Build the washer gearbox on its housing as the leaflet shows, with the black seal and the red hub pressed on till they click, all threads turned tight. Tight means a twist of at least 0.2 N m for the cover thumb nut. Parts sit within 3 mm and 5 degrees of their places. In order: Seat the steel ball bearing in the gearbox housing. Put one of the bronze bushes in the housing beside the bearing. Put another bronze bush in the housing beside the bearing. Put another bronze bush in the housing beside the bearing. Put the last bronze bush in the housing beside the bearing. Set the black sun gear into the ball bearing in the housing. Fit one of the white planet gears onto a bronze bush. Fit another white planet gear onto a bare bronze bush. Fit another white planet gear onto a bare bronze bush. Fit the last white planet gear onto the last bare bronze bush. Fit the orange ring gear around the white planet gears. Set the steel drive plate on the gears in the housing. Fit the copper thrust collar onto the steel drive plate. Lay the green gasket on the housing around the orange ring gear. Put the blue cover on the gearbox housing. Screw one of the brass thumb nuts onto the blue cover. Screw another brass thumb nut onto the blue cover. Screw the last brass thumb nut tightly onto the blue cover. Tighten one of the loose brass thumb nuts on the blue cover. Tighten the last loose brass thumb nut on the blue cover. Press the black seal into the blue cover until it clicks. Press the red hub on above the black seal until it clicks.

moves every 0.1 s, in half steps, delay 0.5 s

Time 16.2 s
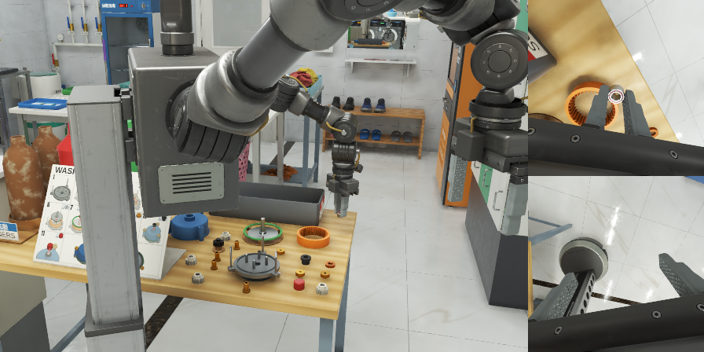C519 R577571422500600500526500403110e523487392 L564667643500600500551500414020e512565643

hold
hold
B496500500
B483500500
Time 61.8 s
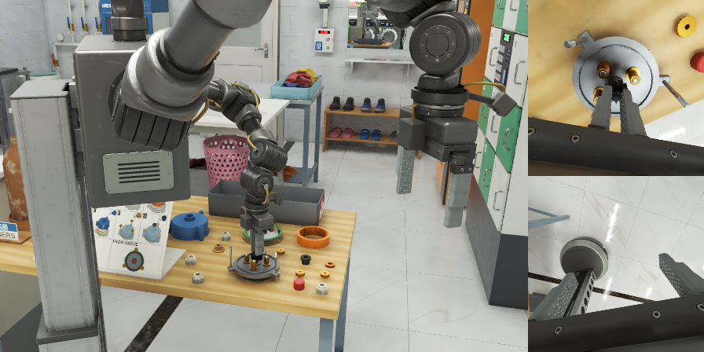C519 R555567416500600500526500403110e501482386 L495674587500600500551500414013e481574639

hold
hold
L498500501500502500515
hold
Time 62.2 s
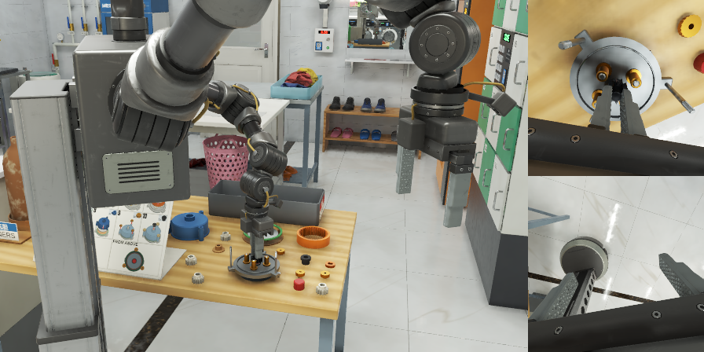C519 R555567416500600500526500403110e501482386 L495677587500600500551500414013e481576638

hold
hold
L500500500
hold
hold
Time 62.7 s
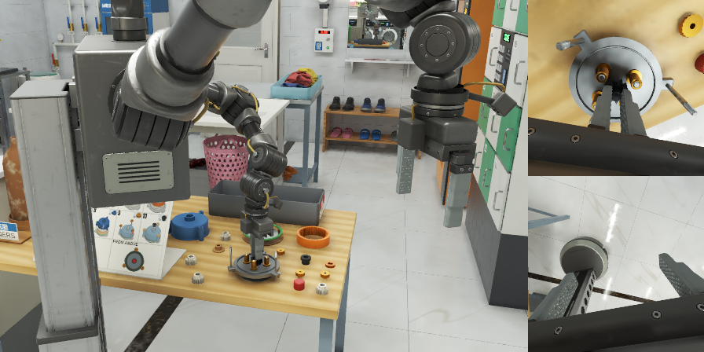C519 R555567416500600500526500403110e501482386 L495677587500600500550500414013e481577638

hold
L500480500
L495458498
L476434492
L449428483e511462507
L423442476501498502500
L406466471
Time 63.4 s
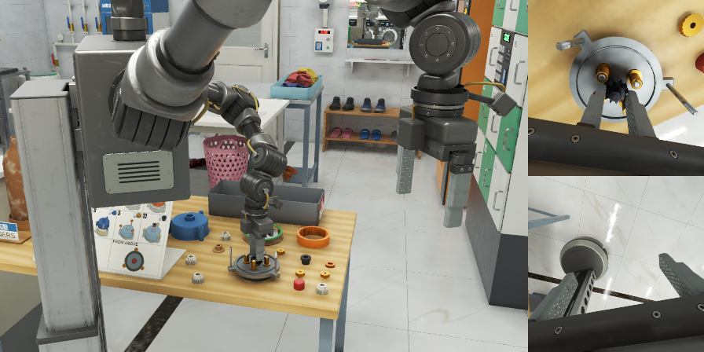C519 R555567416500600500526500403110e501482386 L495677587500600500550500413028e481577638

L396490468
L396504467
L398518468e514552458
L401532469e511562451
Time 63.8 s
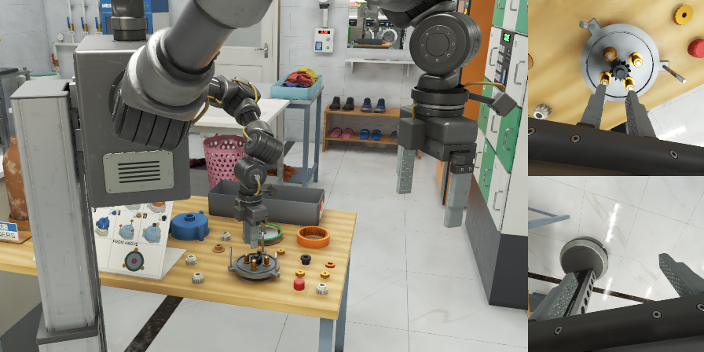C519 R555567416500600500526500403110e501482386 L489665585500600500550500414028e482571640

L415550474500500500500e488572462
L434564478e461576482
L459562488e451558501
L482546496
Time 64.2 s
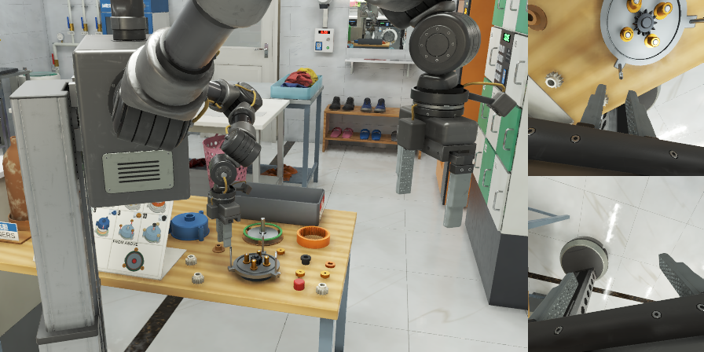C519 R555567416500600500526500403110e501482386 L470663579500600500551500414028e483575637

L496524501
hold
hold
hold
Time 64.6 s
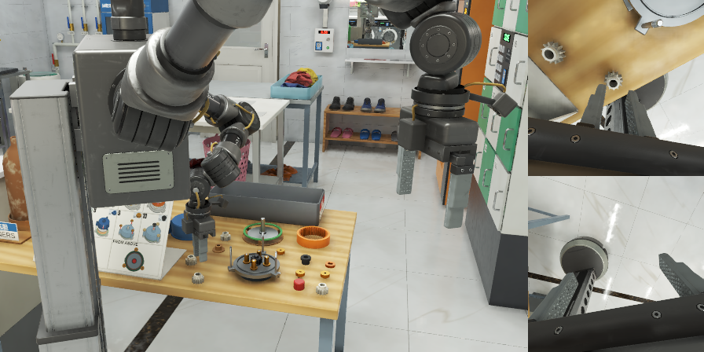C519 R555567416500600500526500403110e501482386 L455673574500600500551500414028e481588630

hold
L500520500500526500506
L500540500500548500500
L500546500500544500500
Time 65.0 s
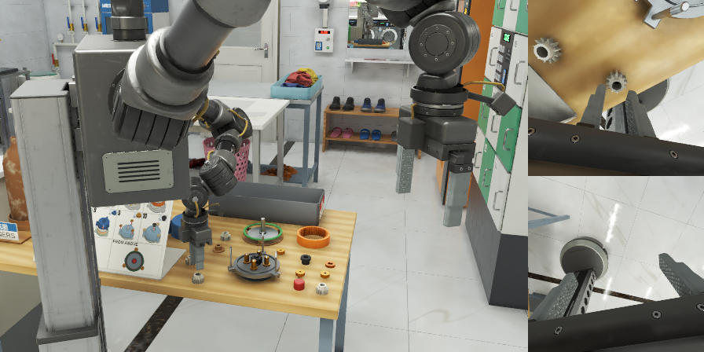C519 R555567416500600500526500403110e501482386 L454678574500600500551500414028e476592631

L500534500
L500518500
hold
hold
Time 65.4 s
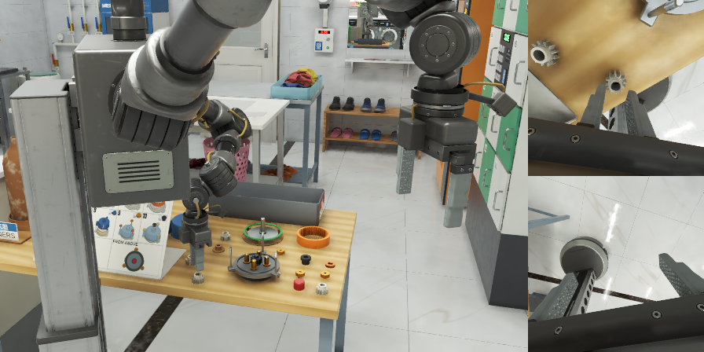C519 R555567416500600500526500403110e501482386 L454680574500600500543500410028e475592632

hold
hold
hold
L500500500500500500466
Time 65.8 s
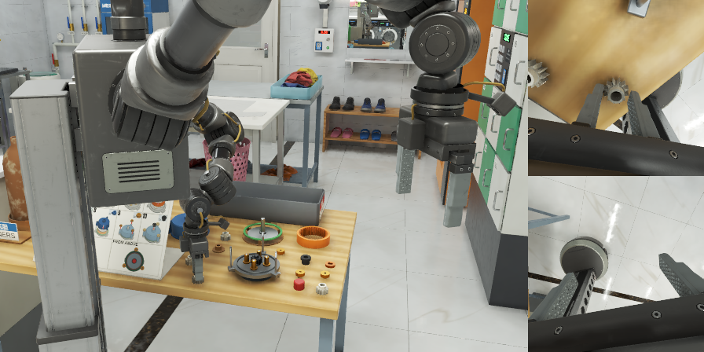C519 R555567416500600500526500403110e501482386 L454686574500600500529500404034e470596633

hold
hold
hold
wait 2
L500488500
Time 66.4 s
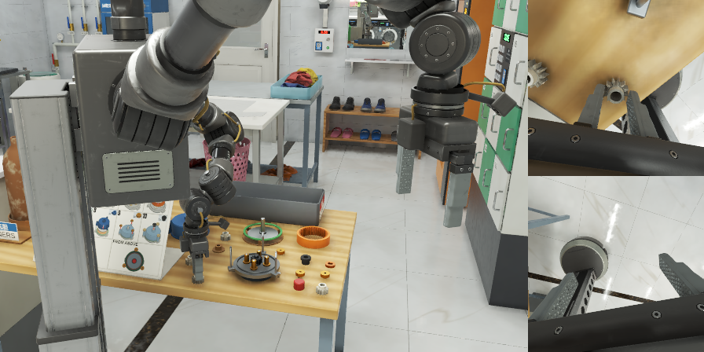C519 R555567416500600500526500403110e501482386 L454686574500600500530500404024e470596634

L500468500500498500500
L507440502500494500500
L517414506500490500500e574446481
L536400516500488500500e584420485
L555402526503488501500e577404499
L573418535503488501500e549394522
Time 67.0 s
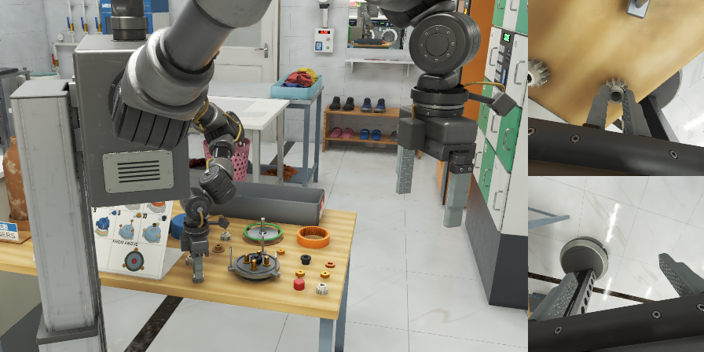C519 R555567416500600500526500403110e501482386 L454684574500600500530500404020e470595634

L588436540501488502500e516392543
L598458544500486500500e489408555
L603482547500486500500e474436550
L592516540500488500500e471476537
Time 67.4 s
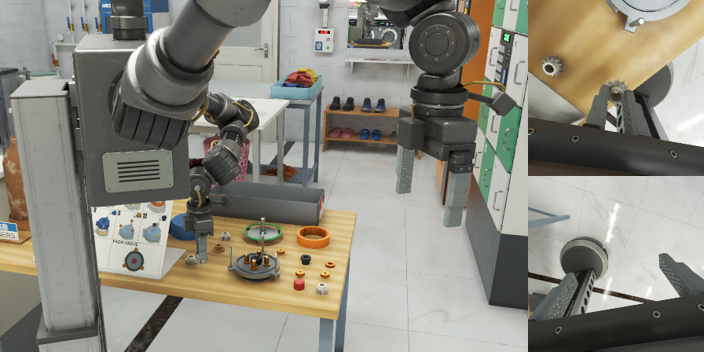C519 R555567416500600500526500403110e501482386 L458668576500600499536499407020e481586632

L571552531499488498500e473512519
L544570520499490498500
L523562511
L508540504500496500500
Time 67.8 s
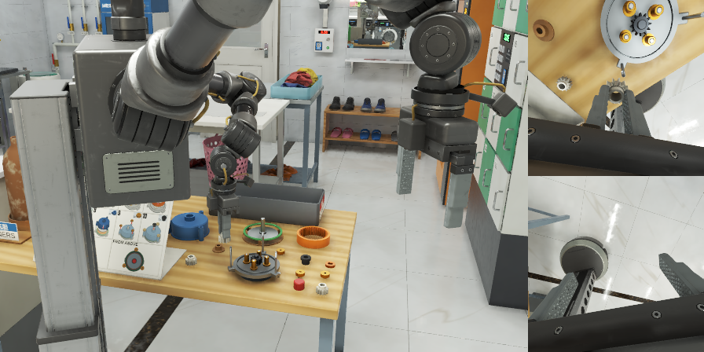C519 R555567416500600500526500403110e501482386 L475657583500600500543500410020e486567638

L500518500
hold
hold
hold
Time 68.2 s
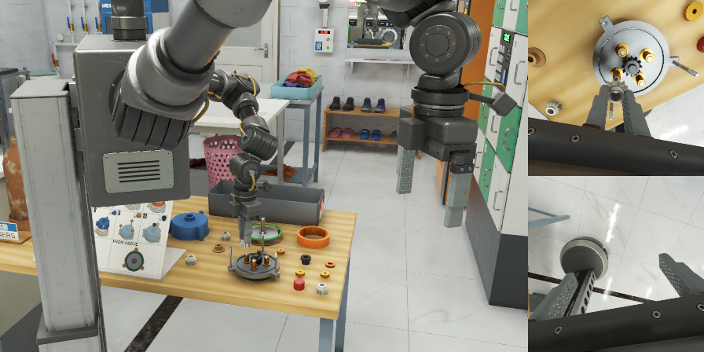C519 R555567416500600500526500403110e501482386 L488666589499600500550500413020e481566642

L498502501
L498506501499496498500
L498510501
L498512501
L500512500
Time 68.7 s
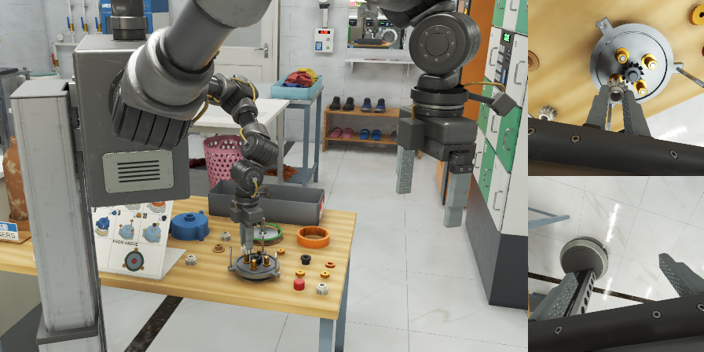C519 R555567416500600500526500403110e501482386 L488670589500600500551500414020e480570642

L500512500
L499512498
L500512500
L500512500
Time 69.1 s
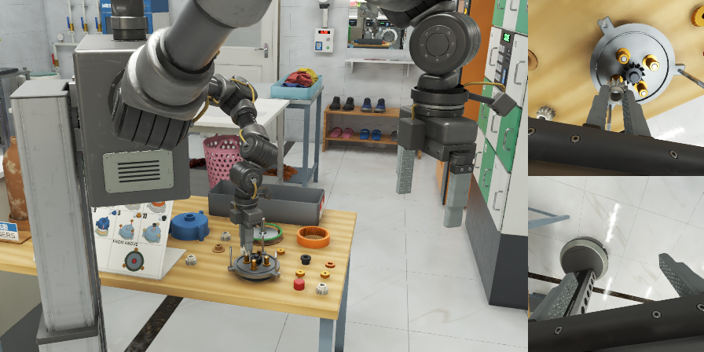C519 R555567416500600500526500403110e501482386 L488671589500600500552500415020e479571642

L500512500
L499512498
L500514500
L500512500
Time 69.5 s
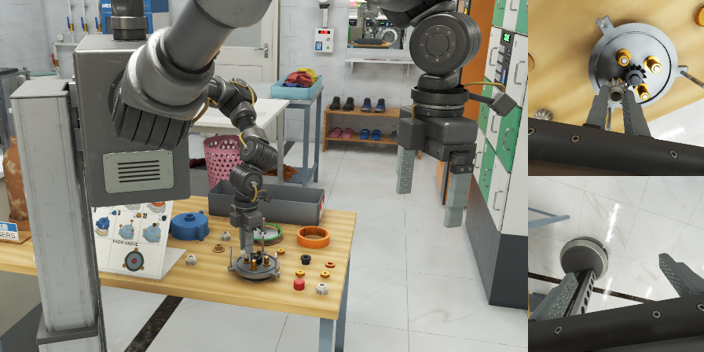C519 R555567416500600500526500403110e501482386 L488674589500600500552500415020e479572642

L498508501
hold
hold
L500502500500500500510
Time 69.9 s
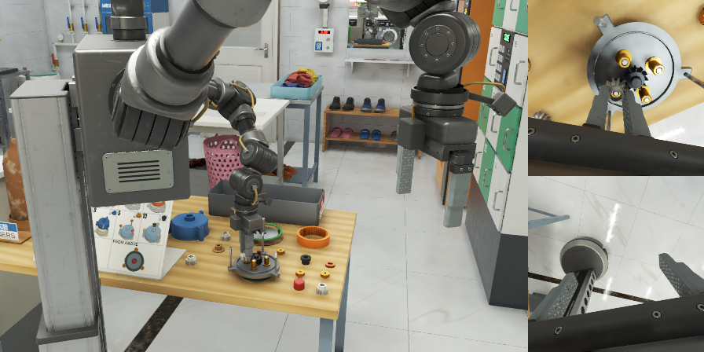C519 R555567416500600500526500403110e501482386 L488676589500600500552500415020e478574642

hold
hold
hold
hold
hold
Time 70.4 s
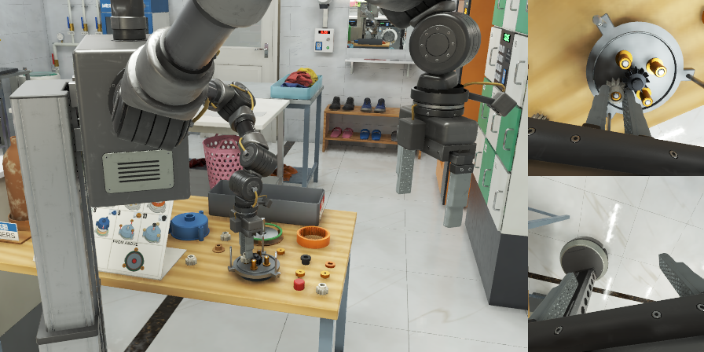C519 R555567416500600500526500403110e501482386 L488677589500600500552500415020e478575641

L500478500501504502500
L496456501501510502500
L486430503500522504500
L467420508496534508500
L440436516496542508500e485454527
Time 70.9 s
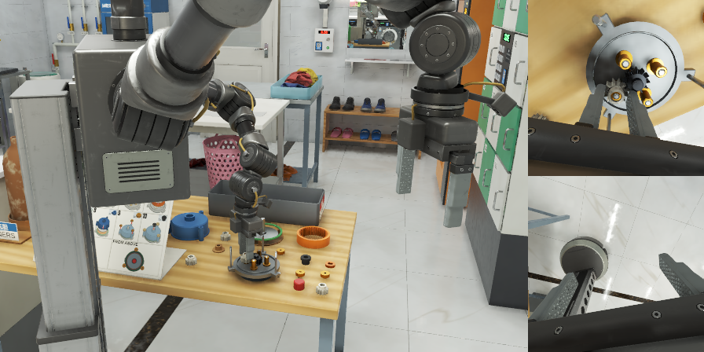C519 R555567416500600500526500403110e501482386 L488678589500600500552500415030e478575641

L415468523496544508500e465476532
L401506526499544509500
L398530525497544510500
L403544526499544509500
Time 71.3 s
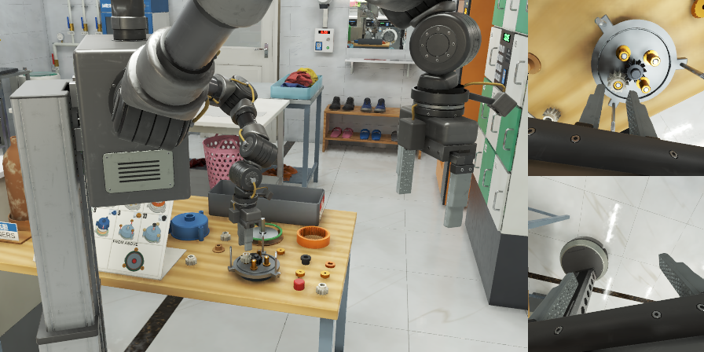C519 R555567416500600500526500403110e501482386 L486668589498600500544500410030e479571642

L405550527499544509500
L409550526501542508500
L417548523501538508500
L436538518500530506500e449536506
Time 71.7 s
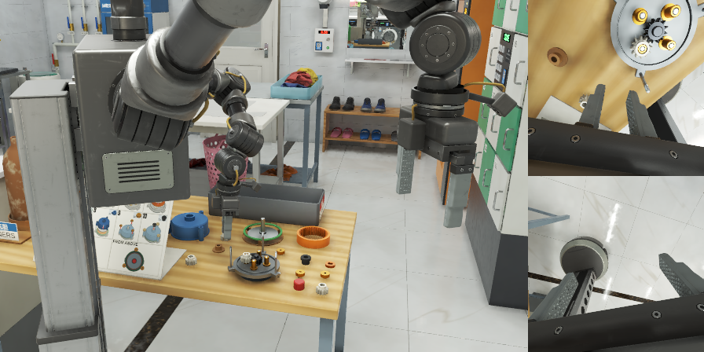C519 R555567416500600500526500403110e501482386 L471663593493600499517500401030e474565648

L457526512501520504500e459528505
L479514506501510502500
hold
hold
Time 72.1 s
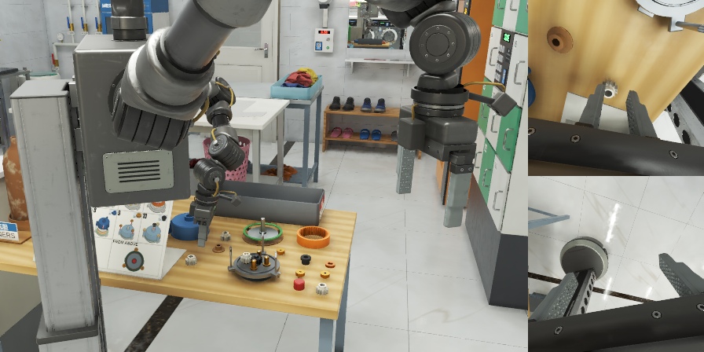C519 R555567416500600500526500403110e501482386 L453673598487599502488500401030e462573652

L502498499500500500500
hold
L500510500500496500504
L500532500500488500500
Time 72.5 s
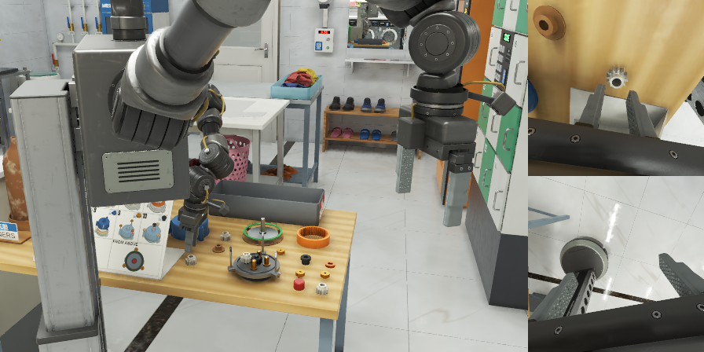C519 R555567416500600500526500403110e501482386 L445678600485599504476500403030e455578653

L500542500500484500500
L500540500
L502526499
hold
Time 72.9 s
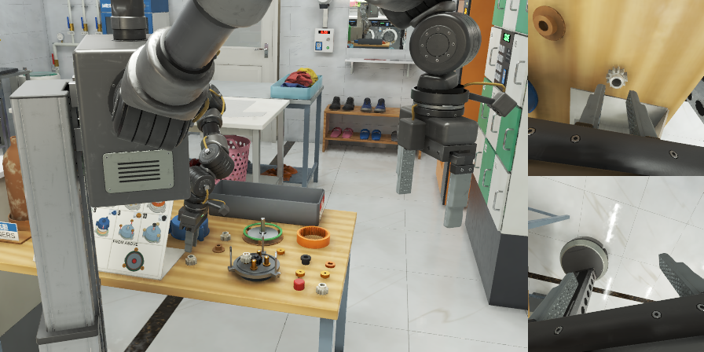C519 R555567416500600500526500403110e501482386 L446677600485599504476500403030e455578653

hold
hold
L500500500500500500466
hold
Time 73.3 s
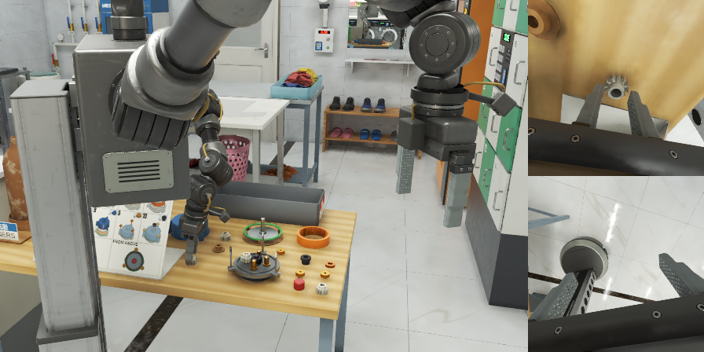C519 R555567416500600500526500403110e501482386 L446685600484599503483500401034e453581652

hold
hold
L500496500
L506480500500494500500
L519462499500486500500
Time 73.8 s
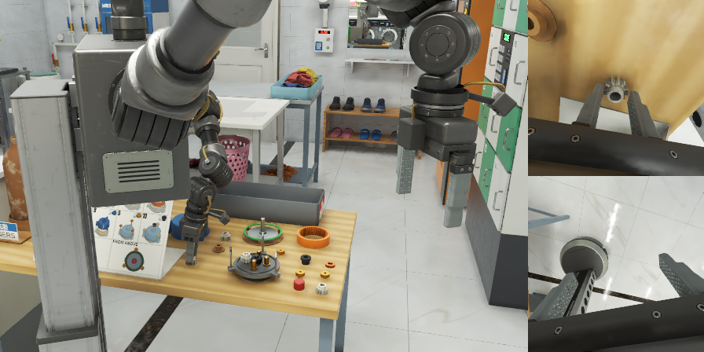C519 R555567416500600500526500403110e501482386 L446686600485599503483500401031e453582652

L549448494500474500500
L574444492500466500500
L596446488500462500500
L601450490501460502500e562458489
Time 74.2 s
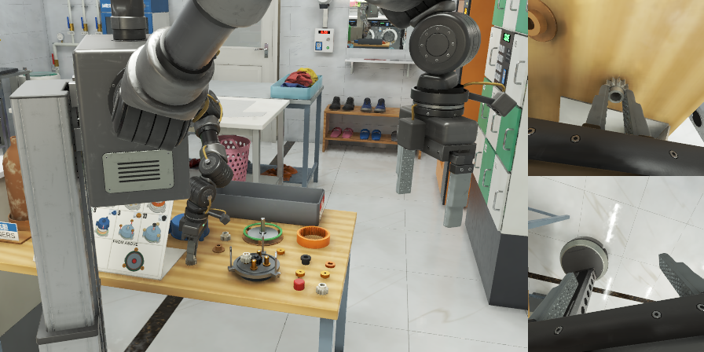C519 R555567416500600500526500403110e501482386 L446685600485599503483500401020e453582652

L605456488501460502500e563458487
L607460488500458500500
L607466488500460500500
L608472487500460500500
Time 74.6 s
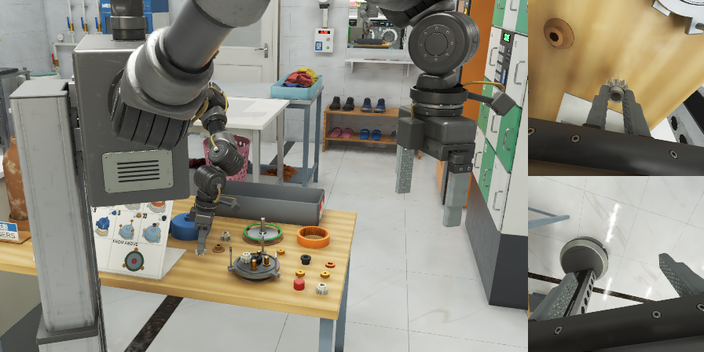C519 R554567416500600500526500403110e501482386 L456675599485599500501500400020e457577653

L603490489500462500500
L595508490500464500500
L566526492499472498500
L531532497501482497500
